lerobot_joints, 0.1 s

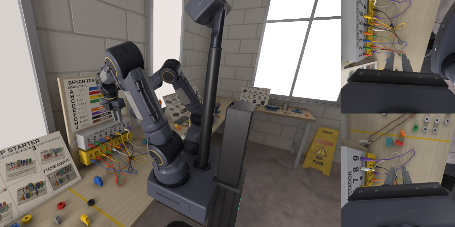R joints -65 57 -64 100 11 53 84, 461 -138 244, 8 -34 -94, -98 -20 -1, 20. L joints -9 16 11 99 -9 66 -62, 421 102 359, 1 -25 -97, -100 -8 1, 21. Torso joints 584. Base. Camera -228 684 679, 47 -82 -32, -86 -50 4
{"right_j1.pos": -65.1, "right_j2.pos": 56.7, "right_j3.pos": -64.5, "right_j4.pos": 100.1, "right_j5.pos": 11.1, "right_j6.pos": 53.3, "right_j7.pos": 84.3, "right_grip.pos": 18, "left_j1.pos": -8.7, "left_j2.pos": 16.1, "left_j3.pos": 11.5, "left_j4.pos": 99.3, "left_j5.pos": -9.3, "left_j6.pos": 66.1, "left_j7.pos": -62.1, "left_grip.pos": 19, "t1.pos": 583.7, "forward.pos": 0.0, "left.pos": 0.0, "turn_left.pos": 0.0}

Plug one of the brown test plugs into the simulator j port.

{"right_j1.pos": -64.1, "right_j2.pos": 56.8, "right_j3.pos": -67.2, "right_j4.pos": 101.4, "right_j5.pos": 12.5, "right_j6.pos": 55.0, "right_j7.pos": 88.6, "right_grip.pos": 18, "left_j1.pos": -9.3, "left_j2.pos": 16.9, "left_j3.pos": 12.5, "left_j4.pos": 98.3, "left_j5.pos": -9.2, "left_j6.pos": 67.5, "left_j7.pos": -64.2, "left_grip.pos": 19, "t1.pos": 583.7, "forward.pos": -0.1, "left.pos": 0.0, "turn_left.pos": 0.0}
